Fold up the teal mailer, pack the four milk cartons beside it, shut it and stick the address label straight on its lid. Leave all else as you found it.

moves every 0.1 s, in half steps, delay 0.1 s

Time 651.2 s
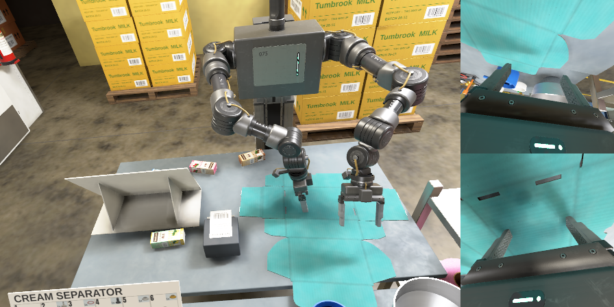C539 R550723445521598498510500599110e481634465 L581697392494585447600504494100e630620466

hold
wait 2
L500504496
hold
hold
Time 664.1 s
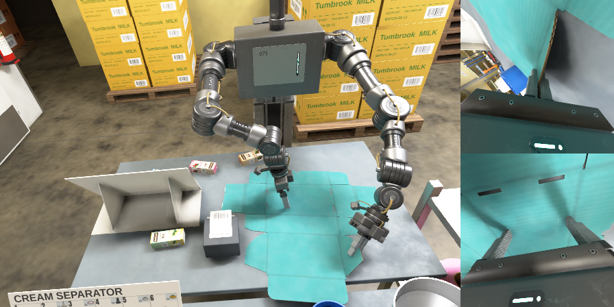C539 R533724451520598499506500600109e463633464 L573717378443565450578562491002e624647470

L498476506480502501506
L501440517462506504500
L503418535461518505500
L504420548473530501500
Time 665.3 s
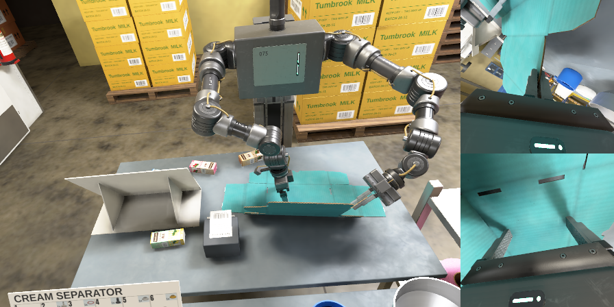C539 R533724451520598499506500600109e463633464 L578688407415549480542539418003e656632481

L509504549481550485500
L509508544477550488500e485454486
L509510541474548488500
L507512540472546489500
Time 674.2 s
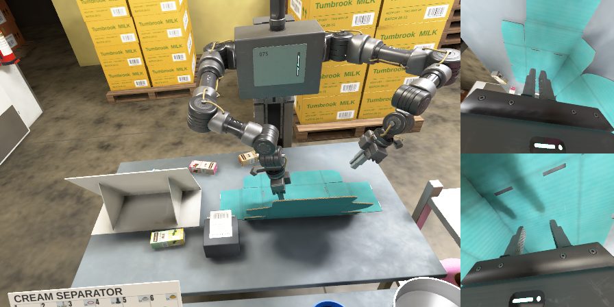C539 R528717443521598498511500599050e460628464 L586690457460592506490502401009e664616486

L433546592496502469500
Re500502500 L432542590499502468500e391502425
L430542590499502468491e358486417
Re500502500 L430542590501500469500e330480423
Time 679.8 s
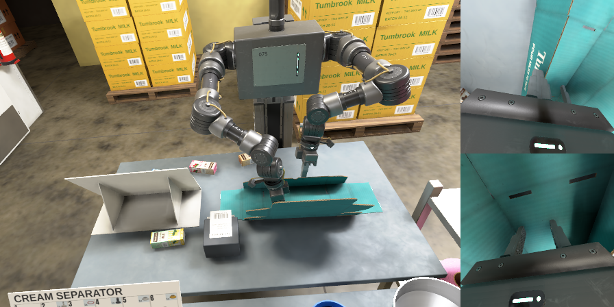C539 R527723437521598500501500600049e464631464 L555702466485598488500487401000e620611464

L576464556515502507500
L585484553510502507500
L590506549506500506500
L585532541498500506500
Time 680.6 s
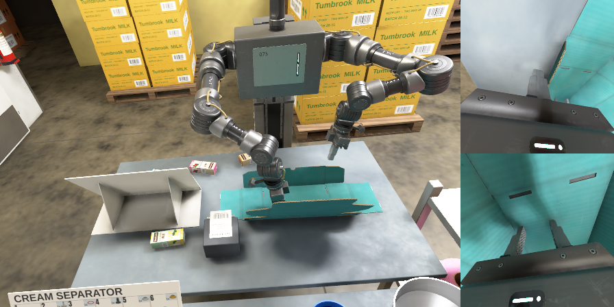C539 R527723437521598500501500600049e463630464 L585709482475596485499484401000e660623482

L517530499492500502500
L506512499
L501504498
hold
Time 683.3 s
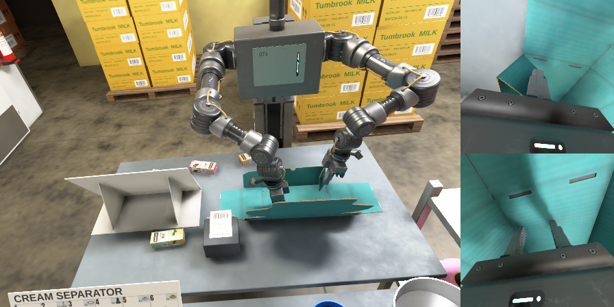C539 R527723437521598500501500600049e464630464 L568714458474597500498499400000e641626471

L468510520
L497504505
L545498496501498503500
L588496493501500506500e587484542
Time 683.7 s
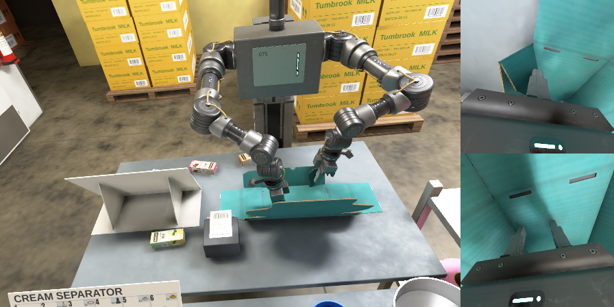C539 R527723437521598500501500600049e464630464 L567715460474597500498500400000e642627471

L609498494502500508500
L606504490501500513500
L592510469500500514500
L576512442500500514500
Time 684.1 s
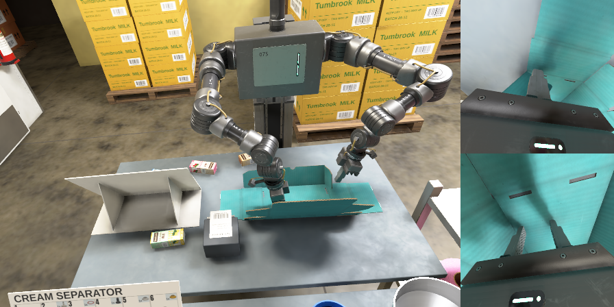C539 R527723437521598499501500600049e463631464 L589715457466594501498500400000e662626484

L552514417500500514500
L534516400500500514500
L525516392500500514500e464504472
L521514390500500512500
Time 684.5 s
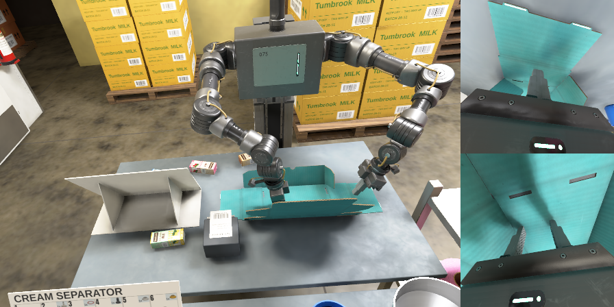C539 R527723437521598500501500600049e463630464 L598718438456590501498500400000e660628483

L514512390
L501512391
L480512406500498500500
L462510426
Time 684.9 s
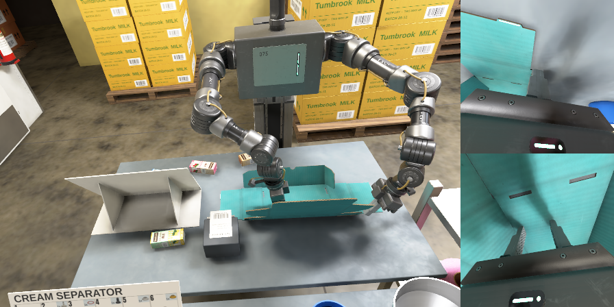C539 R527723437521598500501500600049e464630464 L597720414453588501498500400000e641630472

L451508468497500498500
L450506508494500498500
L471504538487500499500
L492498552479498499500
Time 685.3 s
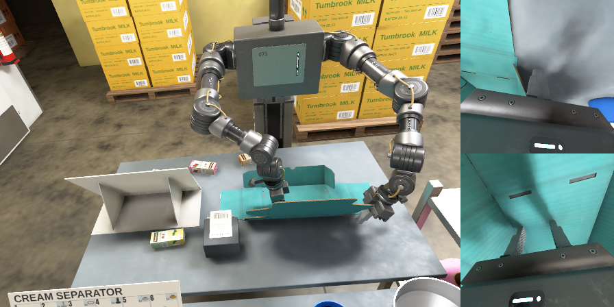C539 R527723437521598500501500600049e464630464 L589721415454589497498495400000e640632472

L496486557472498499500
L485476552471500498500e580490549
L470470547476500496500
L458470539483500496500
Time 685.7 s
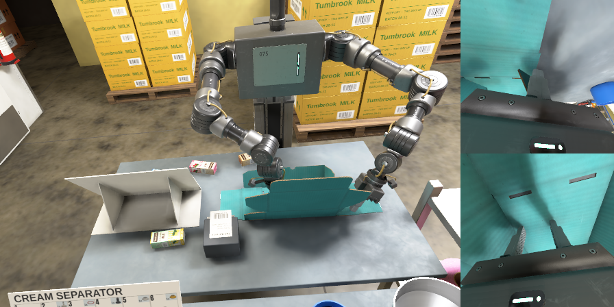C539 R527723437521598500501500600049e464630464 L587716427456587479498475403000e657631482

L447478530489500495500
L440486518493498496500
L435494508496498495500
L434502495498498496500
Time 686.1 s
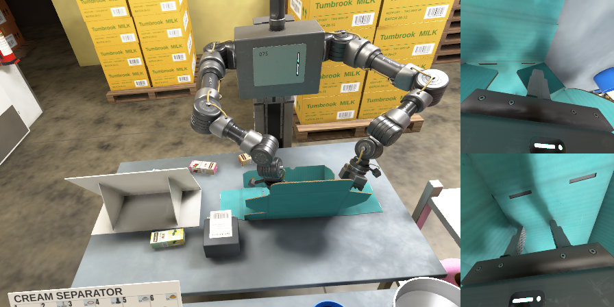C539 R527723437521598500501500600049e464630464 L575712432459587472499469405000e654630479

L435512482498500496500
L444518473498500496500
L465514480
L495504492501500498500
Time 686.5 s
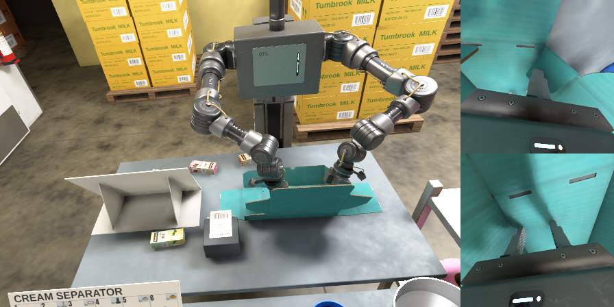C539 R527723437521598500501500600049e464630464 L563714428462588471498468405000e643633473

L546492513505498496500e528480511
L587484531509498494510e561464528
L609482545517500485506
L605486551521506475520
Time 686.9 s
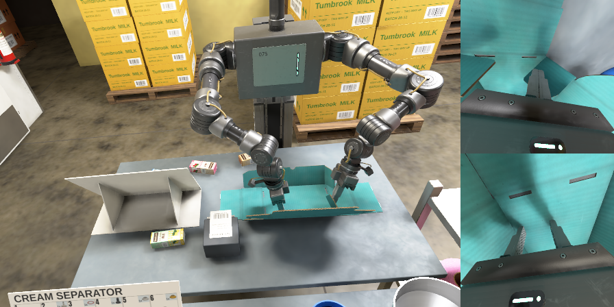C539 R527723437521598500501500600049e463631464 L578711434467591476497474404008e652627477

L587490542515528474500
L564496530505552474535
L549500520498566477500
L541502514497568479536
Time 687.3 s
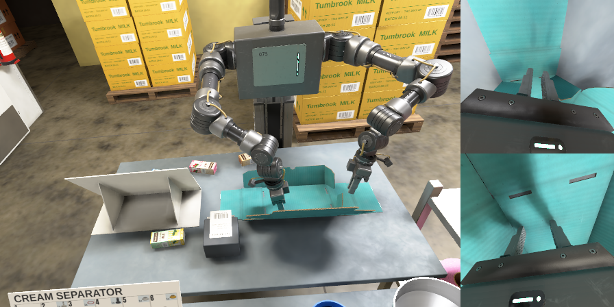C539 R527723437521598500501500600049e463630464 L594710442480597489457481412040e656620479

L536504511498566482500e495474497
L533504507496568483524e493474496
L532508506498570484500
L532512506499570487518
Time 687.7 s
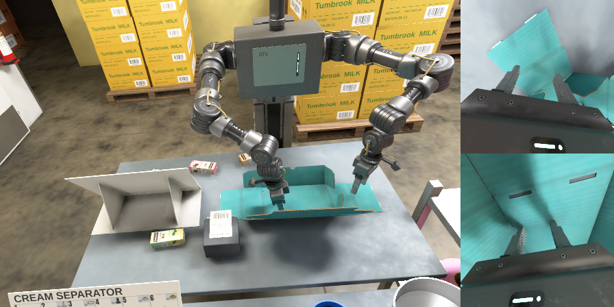C539 R527723437521598500501500600049e464630464 L601711444488599495418487445077e655615478

L530518505500568488500
L528520504500568488515
L522526502500562488500
L519530500501552491500
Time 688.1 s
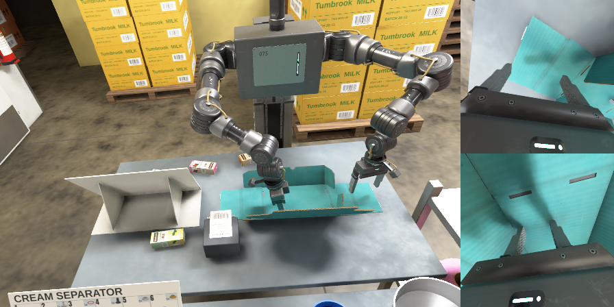C539 R527723437521598500501500600049e464630464 L607715446495600499401495488099e653615477

L512524500500534496500
L507514500501518498500e495498497
L503508499501508498500
hold
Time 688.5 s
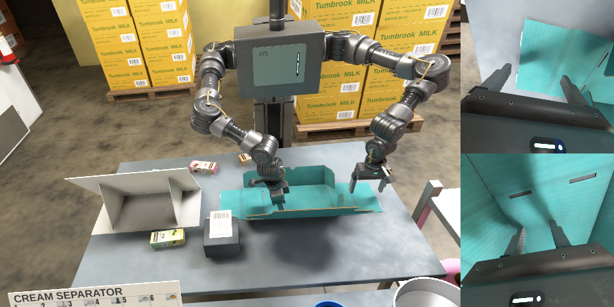C539 R527723437521598500501500600049e464630464 L608718446496600500400496501099e651615476

hold
hold
L498514496
L496528495
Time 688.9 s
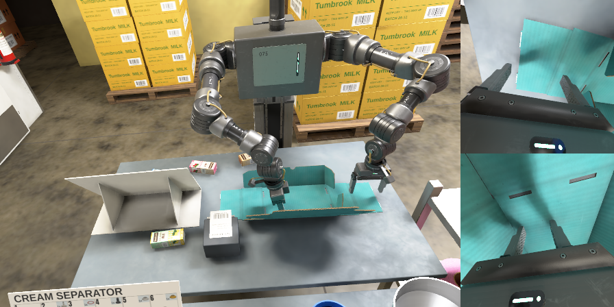C539 R527723437521598500501500600049e464630464 L608719446496600500400496501099e651616476

L496534495
L498532496
L499520497
L498508499
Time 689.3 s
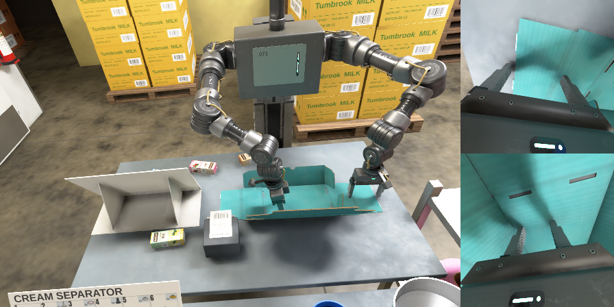C539 R527723437521598500501500600049e464630464 L607724445497600500400497501099e649619475

L489504498
L482504498
L484504499
L489502498
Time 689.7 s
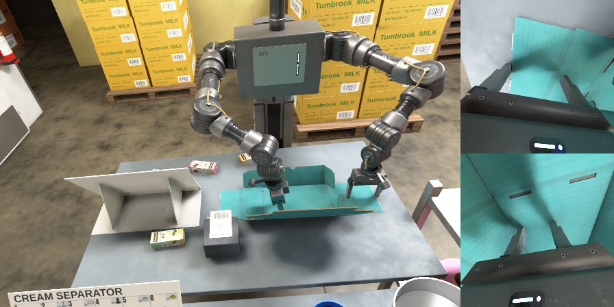C539 R527723437521598500501500600049e464630464 L605724445497600500400497501100e648620474

L494494498
L494484498
L491472499
L488466497
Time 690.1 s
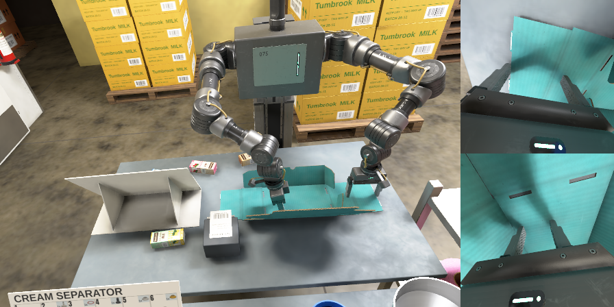C539 R527723437520598500501500600049e464630464 L605721446497600500400497501101e648618474

L482462498
L475458498
L469460497
L463466498
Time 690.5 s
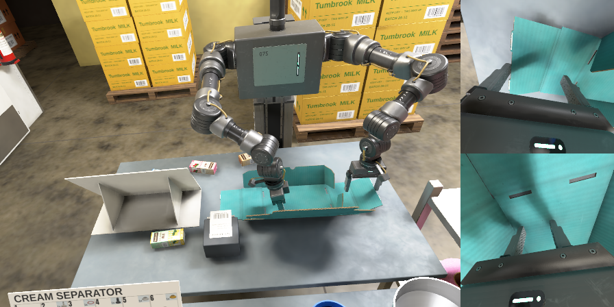C539 R527723437520598500501500600049e464630464 L602712446498600500400498501101e647613474

L456474498e480480490
L454484497500502504477e474484488
L468496498e485494493
L484504499501500503460e495504497
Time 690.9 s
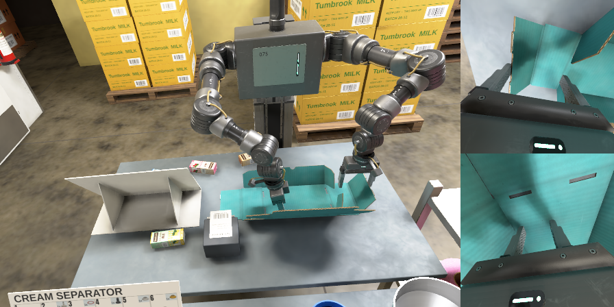C539 R527723437521598500501500600049e464630464 L594708446497600500400497502082e643609471

L497508498501500503475
R501520503 L502508497501500503467
L507506497
L509506497500500500470
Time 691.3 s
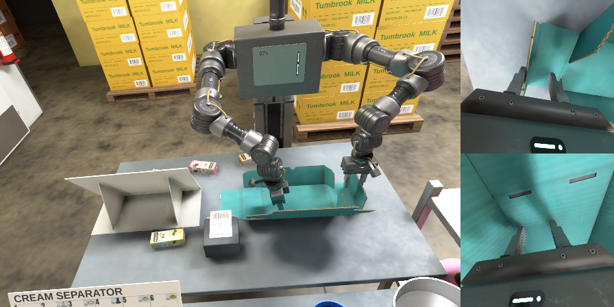C539 R527723437521598500501500600049e464630464 L595709446496600500400496501035e644610472

L512504496
L511502498500500500478
L509500497500500496500
L502500497501502491500
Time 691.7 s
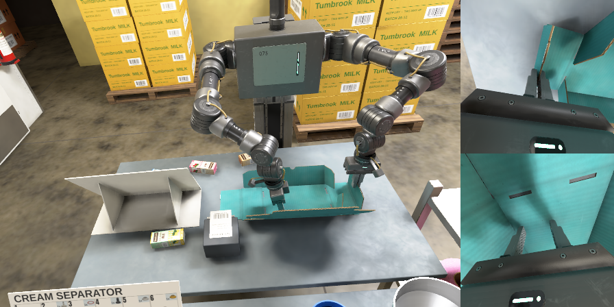C539 R527723437521598500501500600049e464630464 L598709446498600500400498501002e645610472

L492500497500502481500
L488500497500500471500
L485502497500500471500
L486502496500500474500
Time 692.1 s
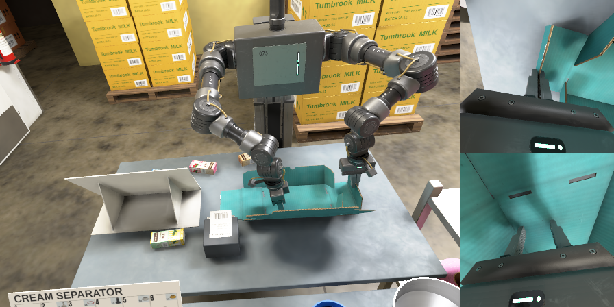C539 R527723437521598500501500600049e464630464 L595709446515599500401515501002e631609467

L488502497501502477500
L488498497501502477500e423484483
L482480498499500480500e421458489
L479458499500500486500e426440497
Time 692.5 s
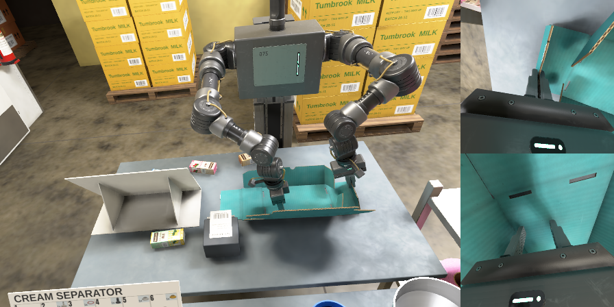C539 R527723437521598500501500600049e463630464 L592706446534594500406534501002e615605463

L475448498499502497500e468436505
L473446497499502509500
L468450498499502513500
L463458498500502512500
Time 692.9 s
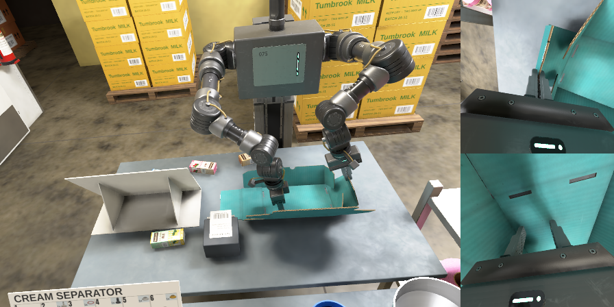C539 R527723437521598500501500600049e463630464 L587696446531595500405531501002e611594464

L473476497
L492494497500500507512
L522508495500500526500
L545516496500500548525
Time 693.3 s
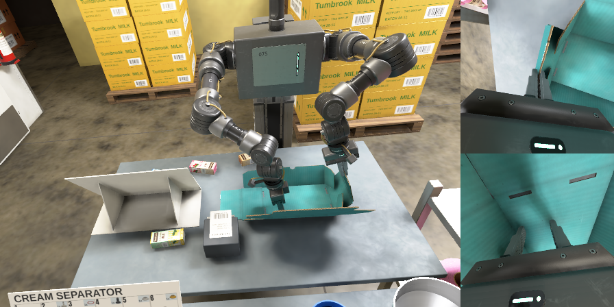C539 R527723437521598500501500600049e464630464 L587693446517599500401517501020e618592466

L557520497500500555500
L552512498500500552512
L543486497502500542500
L528460497501500532500
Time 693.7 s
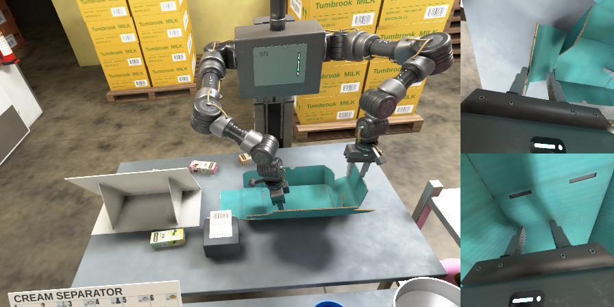C539 R527723437521598500501500600049e463630464 L596694446485599500401485501039e651598478

L488456497495500516500e529478526
L449464498492498502500e478472493
L430472498490498493500
L433480497493498493500
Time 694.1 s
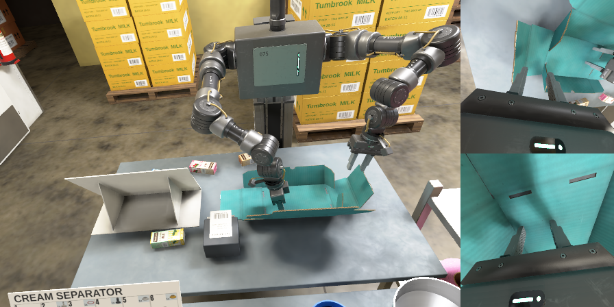C539 R527723437521598500501500600049e463631464 L589685446480598494402480502039e651593479

L456488498496500495500
L478494498497500498500
L492498497
hold
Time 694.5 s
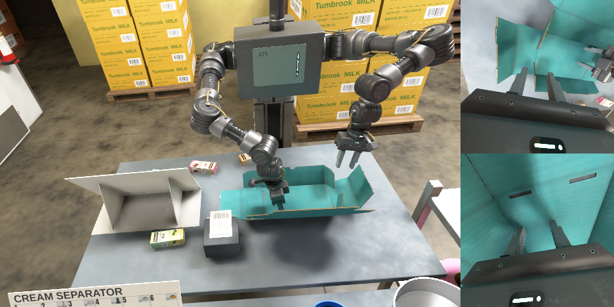C539 R527723437521598500501500600049e463631464 L582683446482598491402483502039e645591476

hold
L460512500497498491505
L420522503492498483509
L400528504491500480500e366498449
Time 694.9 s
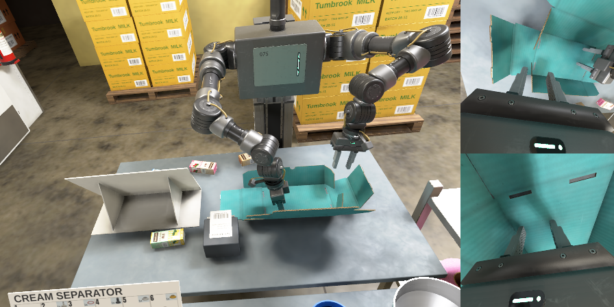C539 R527723437520598500501500600049e463630464 L575685447488599488401488502040e635591471

L404532505490500482512e364502460
L425552501493498486500e382522469
L449574498495498490504
L474592493
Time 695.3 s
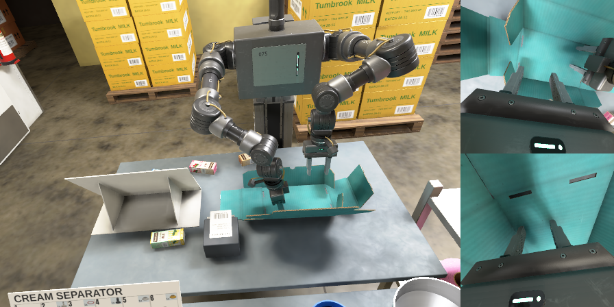C539 R527723437521598500501500600049e463631464 L557698447500598483400500501056e609596464

L489600491498500499503
L497602491
L498594492
L500570493
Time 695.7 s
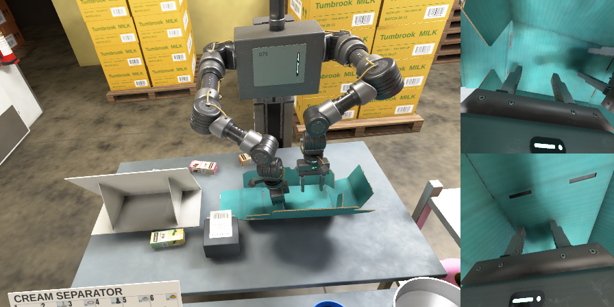C539 R527723437521598500501500600049e463630464 L556719446500598482400501501059e605612462

R501516503500500500494 L500546496
R500498504 L499536497e493522500
R499478509500500500486 L499532497
R501460513498500499500 L501522498
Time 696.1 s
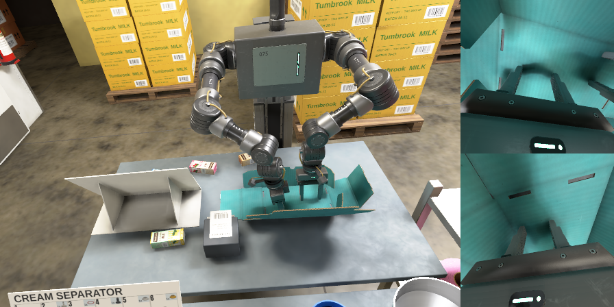C539 R526722438520598500501500600035e463629464 L556724446500598482400500501058e604617462

R504454519497498498492 L506522499
R506460523497498498500 L522522502
R508466529498498496492 L543522507501498498500
R513466535498498496500 L560522510
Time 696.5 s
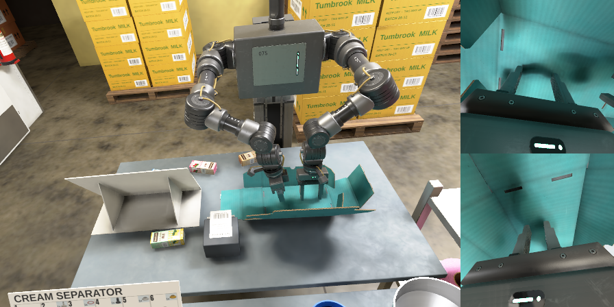C539 R527713443523597497500503600019e458624464 L558724446500598482400500501058e607617462

R514466538497498498492 L563522513501498498500
R514468538497498498500 L563522513503496499500
R512470536497498498496 L562522511
R509472537497500498500 L562522511
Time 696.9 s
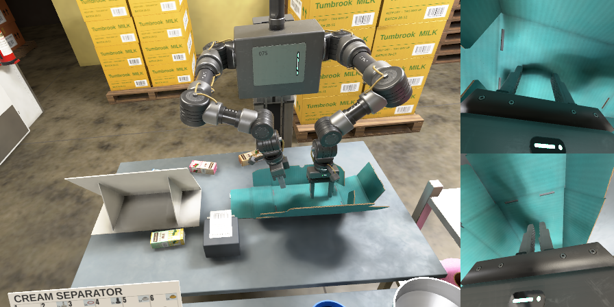C539 R530705452525597494498506600004e455621464 L569724448500598482400499499058e617617463

R505476539497500498495 L562522511501498498500e552518512
R499484545498498499500e490486501 L562522514501496498500e560526515
R494494546498498499500 L562522514e562532519
R488504545 L561522513503496499500e556526520
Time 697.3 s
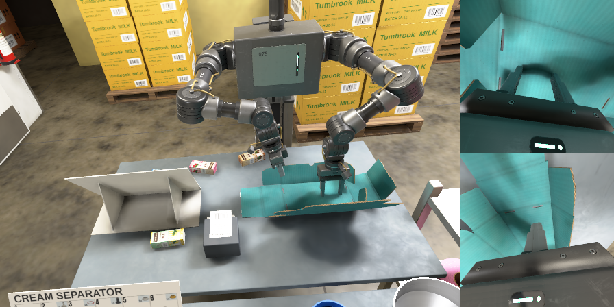C539 R529701463526596492498509600000e453619464 L581723450500598481400500497058e629618466

R482512543 L561522513
R480516542 L561522513
R479518544 L561522513503498499500
R482516543 L561522513501496498500
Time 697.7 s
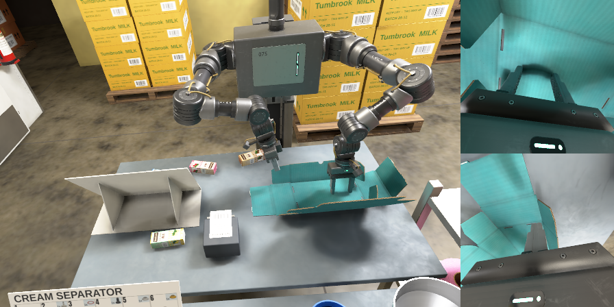C539 R525704472526596492498509600000e449621465 L590723452500598482400499496058e639619470

R483516541 L556522513
R492522542497500501500 L536522507503502499500
R503526540494500501500 L513522499504506498500
R519526534493500500500 L504522498
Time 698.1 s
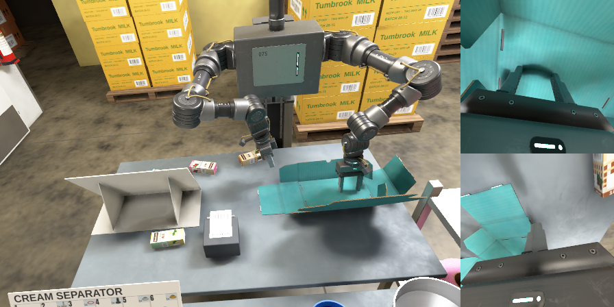C539 R523709482526596489498512599000e450626465 L596723453501598482400500497058e644618472

R529528528493500500500
R532526521491500499500
R531522515493500500500
R522516510494500501500
